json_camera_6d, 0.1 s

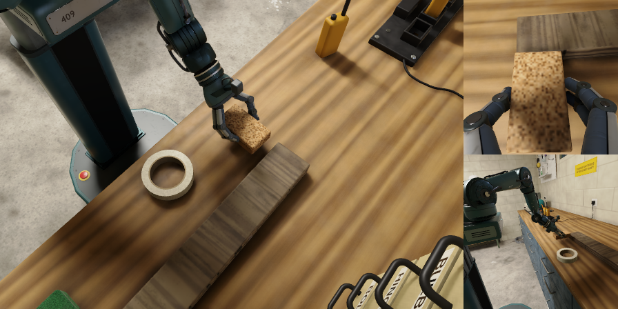R 25 -61 777, 51 77 39, -68 64 -36, 58, tips 0 -39 122, 10 33 123, -10 33 123. Camera 1595, 2 -47 -88
{"arm": {"position": [0.025, -0.061, 0.777], "rotation": [0.523, 0.079, -0.849, -0.680, 0.639, -0.360], "gripper": 0.058, "thumb": [0.000, -0.039, 0.122], "index": [0.010, 0.033, 0.123], "middle": [-0.010, 0.033, 0.123]}}

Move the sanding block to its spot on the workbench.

{"arm": {"position": [0.014, -0.037, 0.791], "rotation": [0.540, 0.063, -0.840, -0.654, 0.660, -0.370], "gripper": 0.043, "thumb": [0.000, -0.026, 0.121], "index": [0.010, 0.024, 0.122], "middle": [-0.010, 0.024, 0.122]}}
